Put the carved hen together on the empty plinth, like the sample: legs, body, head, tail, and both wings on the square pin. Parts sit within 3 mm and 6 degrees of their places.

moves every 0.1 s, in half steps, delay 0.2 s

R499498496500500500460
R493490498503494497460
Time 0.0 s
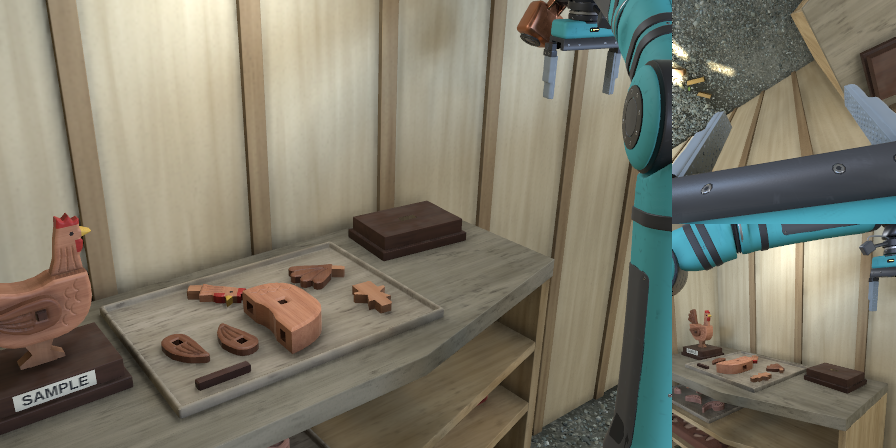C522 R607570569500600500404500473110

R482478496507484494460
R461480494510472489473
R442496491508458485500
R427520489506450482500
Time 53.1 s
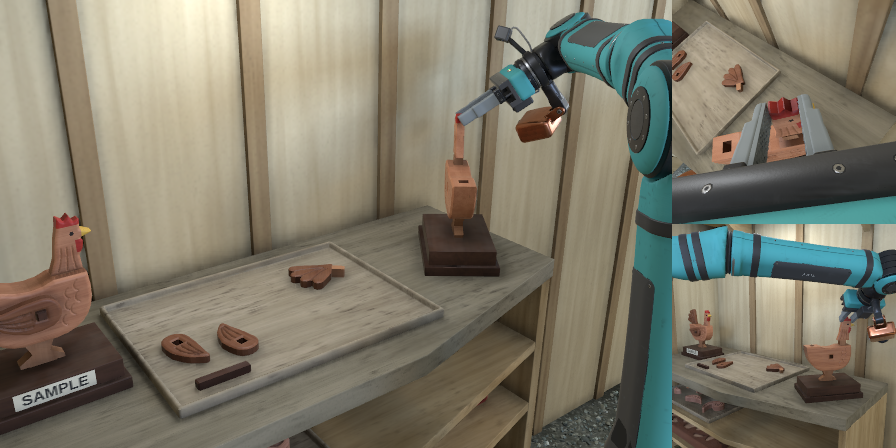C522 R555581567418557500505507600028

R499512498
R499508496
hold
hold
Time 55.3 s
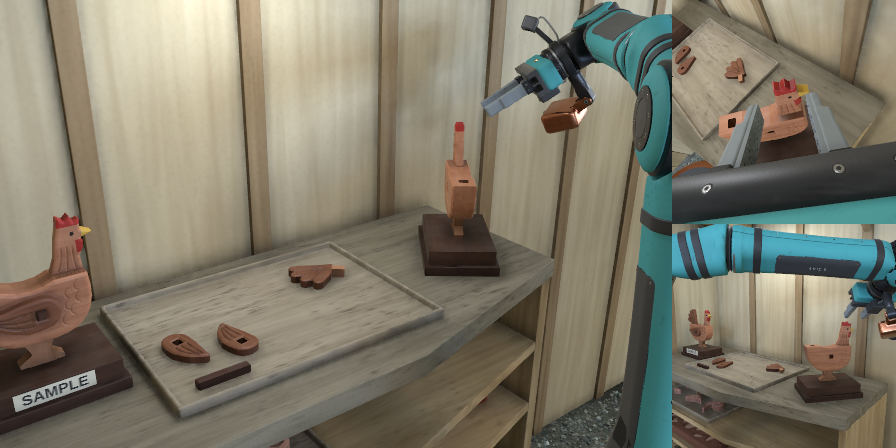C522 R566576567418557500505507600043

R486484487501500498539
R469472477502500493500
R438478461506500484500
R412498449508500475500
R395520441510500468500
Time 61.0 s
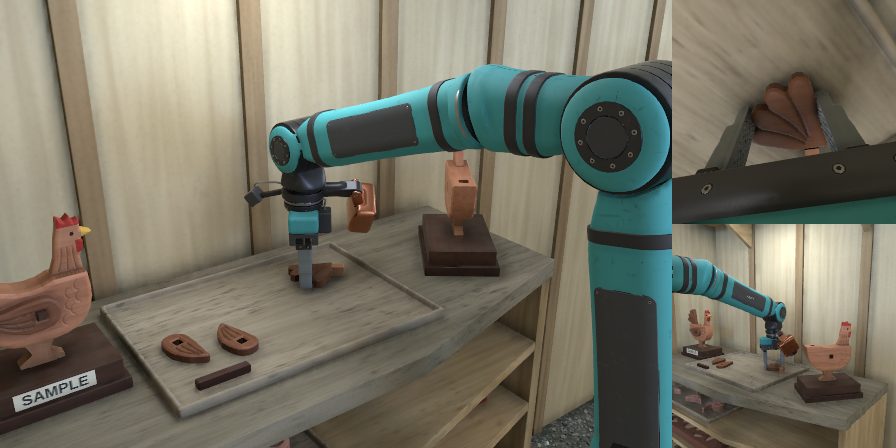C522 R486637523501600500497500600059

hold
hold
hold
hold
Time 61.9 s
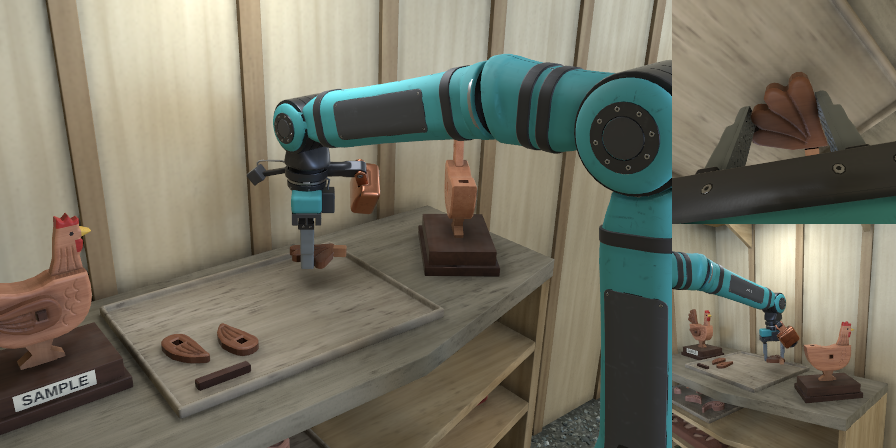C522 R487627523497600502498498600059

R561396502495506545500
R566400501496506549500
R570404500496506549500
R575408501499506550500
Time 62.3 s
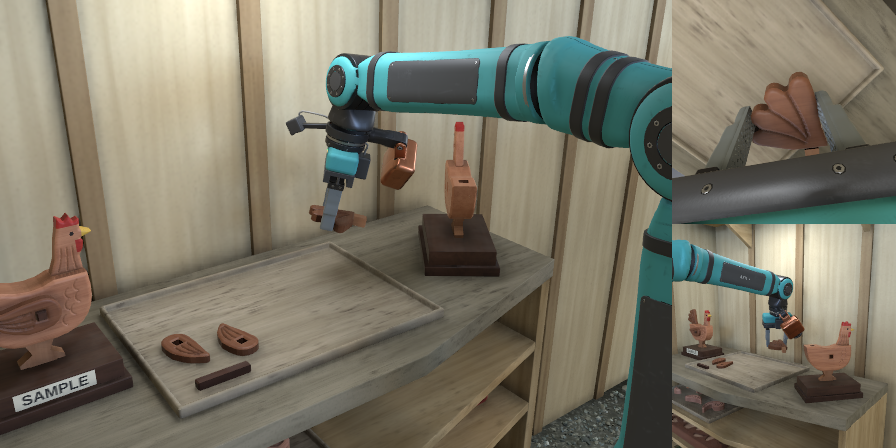C522 R496610524474596501502499600059

R577414502498506548500
R582420503501506549500
R584424504501506549500
R586428506503504551500
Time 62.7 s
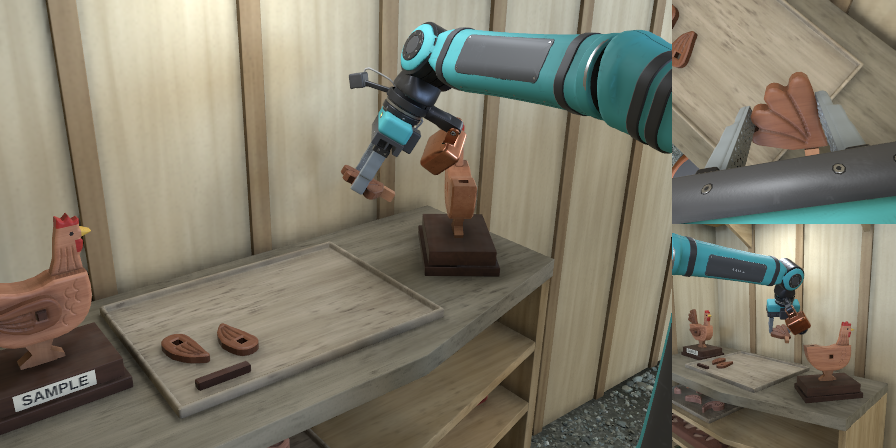C522 R509594524447585501505502600059

R587434508505504550500
R588440512507502550500
R589446513508500552500
R590454517510498553500
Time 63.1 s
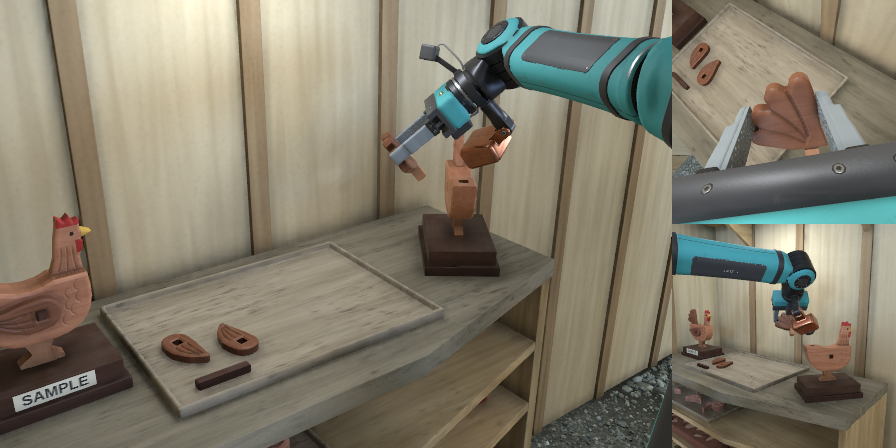C522 R524582525424564505507501600059

R588464520513498555500
R583476523513496555500
R577488525513494555500
R563502527512494551500
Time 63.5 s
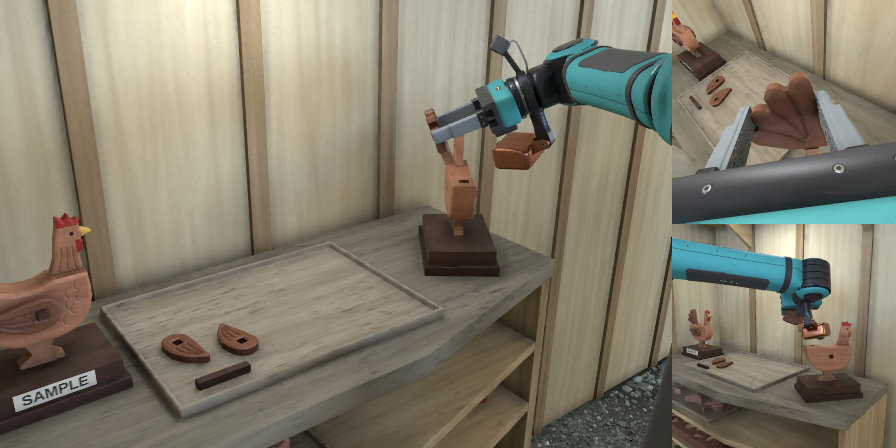C522 R539575528407537508507497600059

R550518524510494545500
R529530517503496534500
R515540510498498523500
R505534503
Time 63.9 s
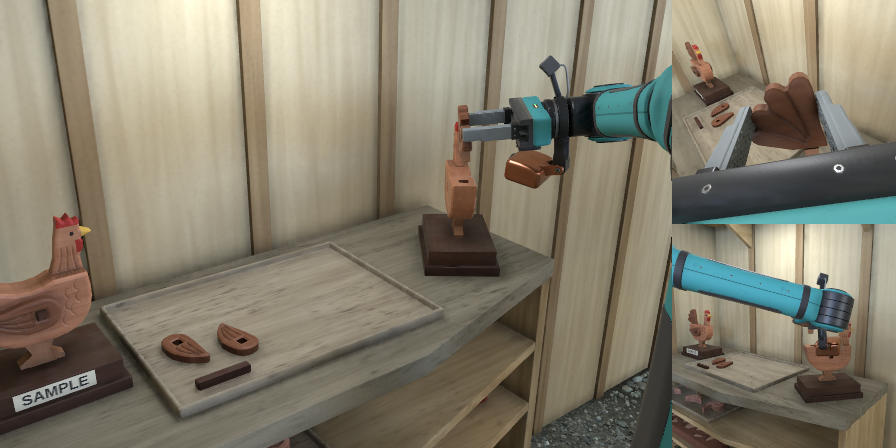C522 R550576533401508506505491599059

R502522499
hold
R499502498500498500500
hold
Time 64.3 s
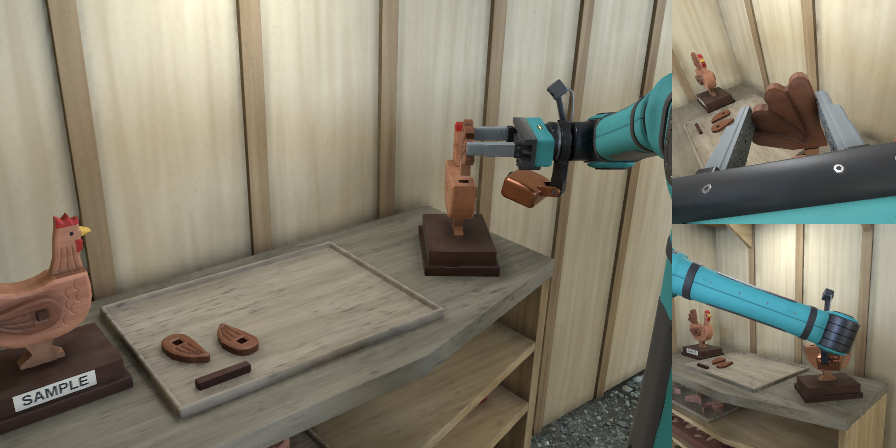C522 R552581534400500505505493600059

hold
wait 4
R497498497
hold
hold
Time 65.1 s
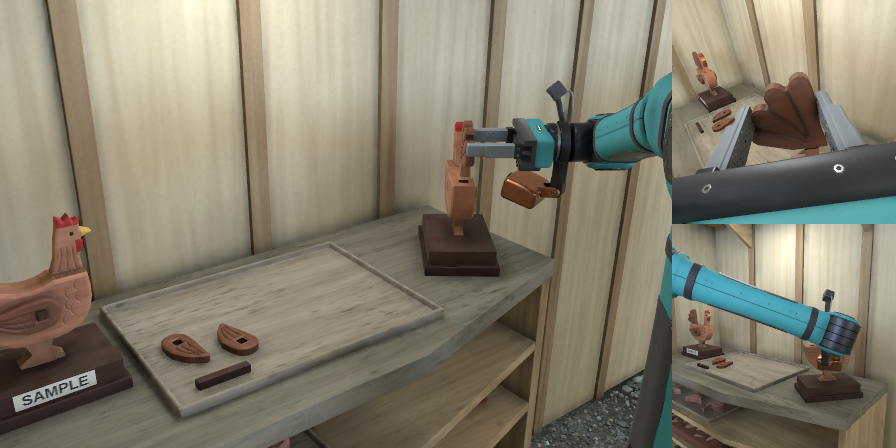C522 R552581534400500505505493600059

hold
hold
R499502498500502500500
R499506498499502498500
R499508498
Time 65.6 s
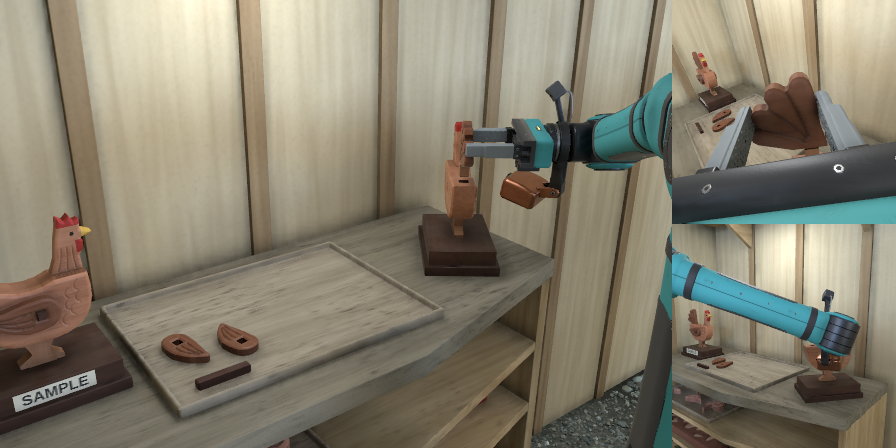C522 R551582534400500505505493600059

R499508498
R499508498
R499506498
R499506498
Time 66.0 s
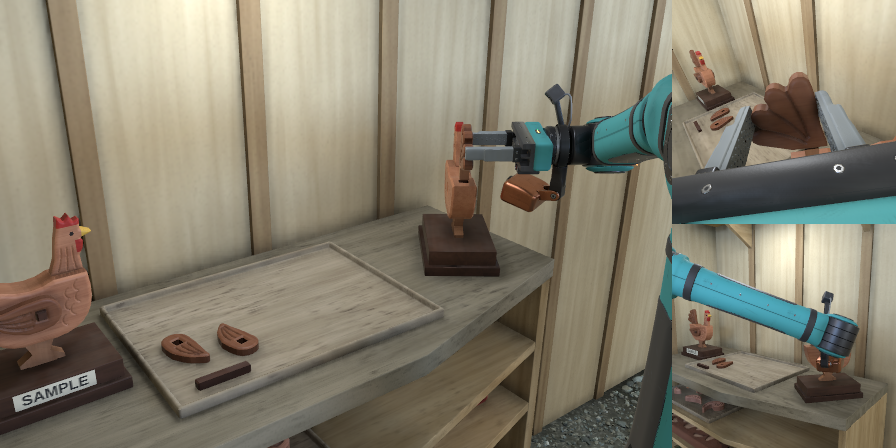C522 R551583534400501506505493600059

R499506498
R499508498
R499510498
R499514496
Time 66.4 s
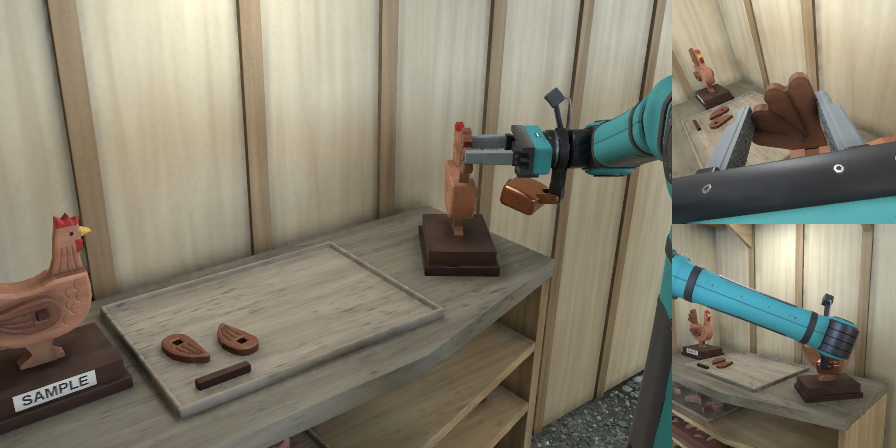C522 R551585534400501505505493600059

R499516496
R499516498
R501514498
R501512498
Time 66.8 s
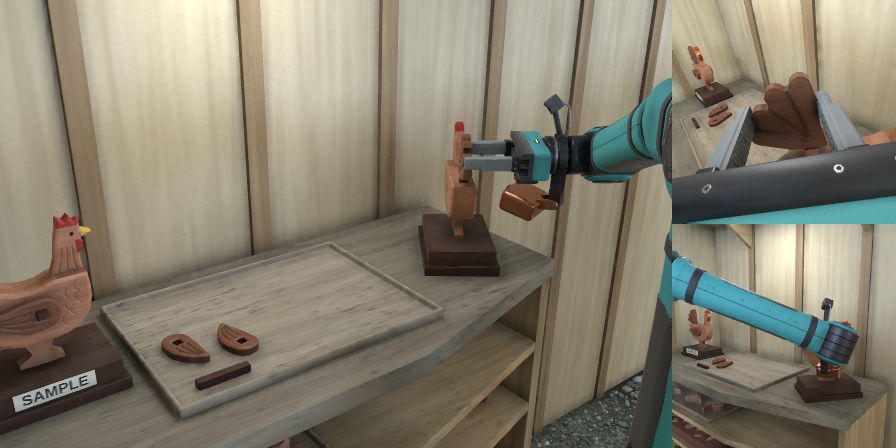C522 R551587534400501506505493600059

R499508498
hold
R499500498
hold
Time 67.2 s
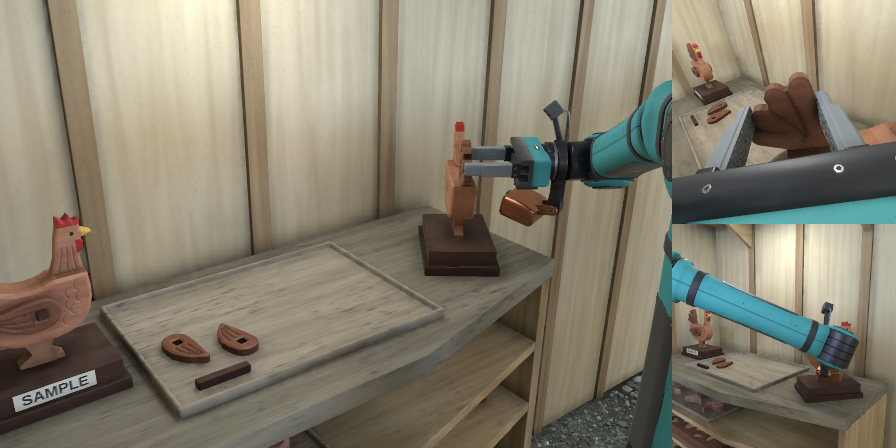C522 R551590534400501505505493600059

hold
hold
R499498498
R499498498499500498514
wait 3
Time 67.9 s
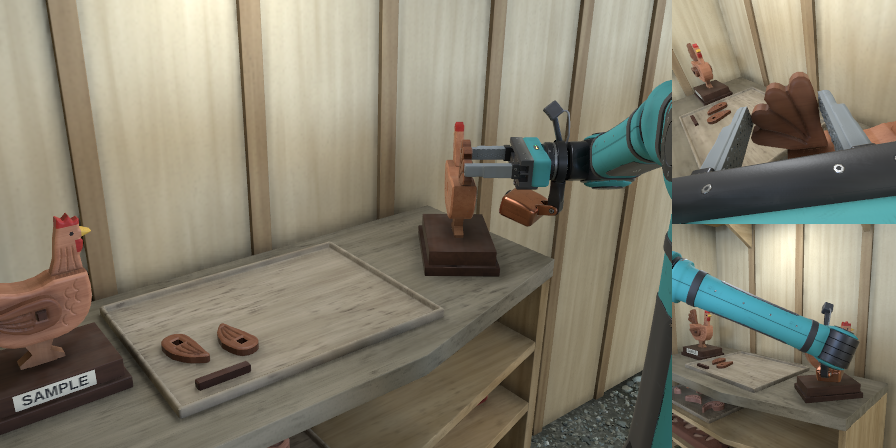C522 R551590534400501505505493600073

hold
R505496497
R512496497
R528496497
R543498497
R563498495
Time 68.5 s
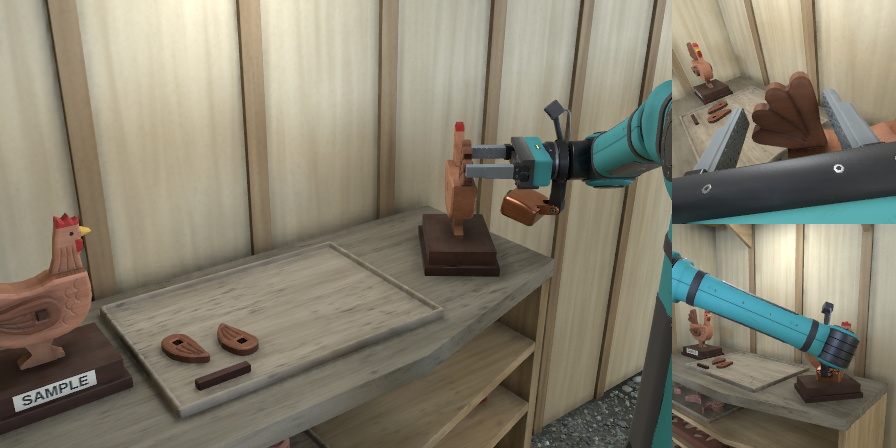C522 R552590534400502505505493600073

R571496493
R554496494
hold
R506498498
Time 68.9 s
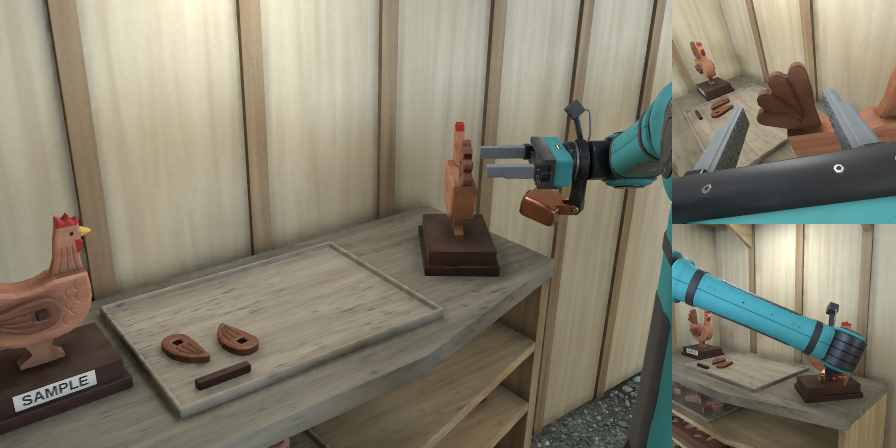C522 R562590533400502506506493600073

hold
hold
R513494486510504497461
R524492473521508494500
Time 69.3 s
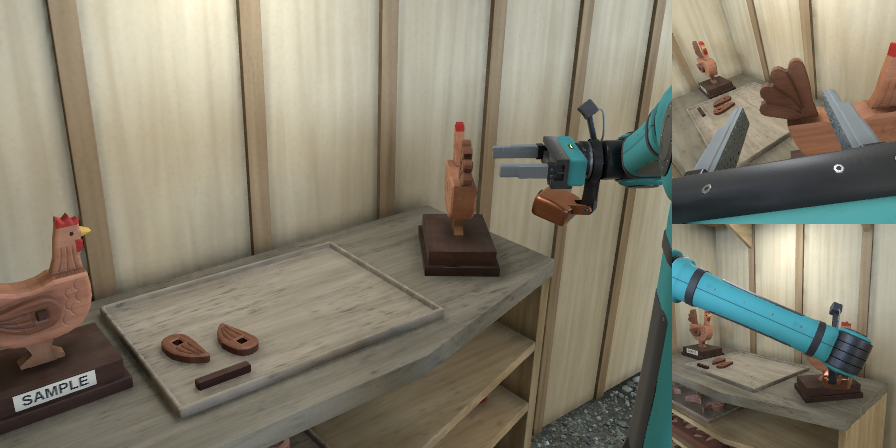C522 R565589533400502505505493600073

R522496453537510490500
R511502439548508485500
R493512429555504483500
R481514422559500480500
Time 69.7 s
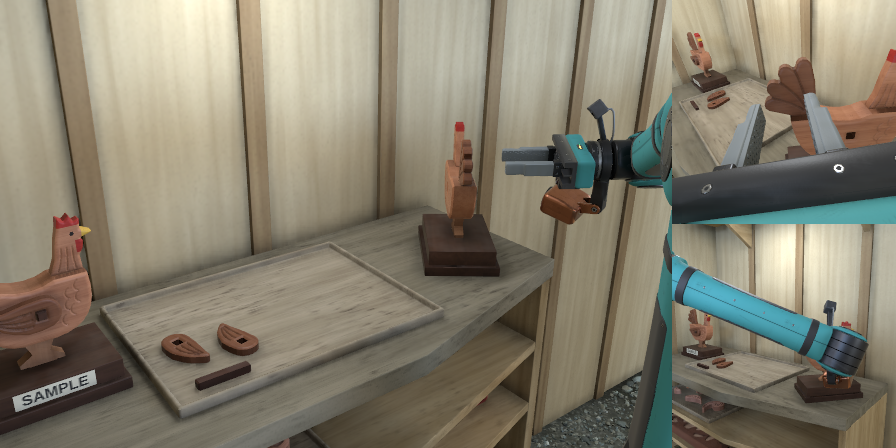C522 R568589530401504509509483598034

R472518419559496480500
R464518419558492478500
R458520422558488478500
R453522424558486478500
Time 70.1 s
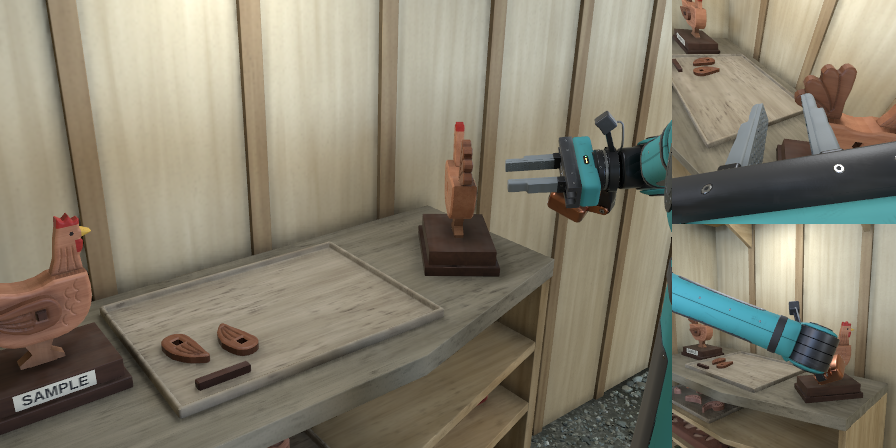C522 R566591517401511513506450587034

R449522425558482478500
R445520426557480481500
R441518429555476481500
R440520431553472482500
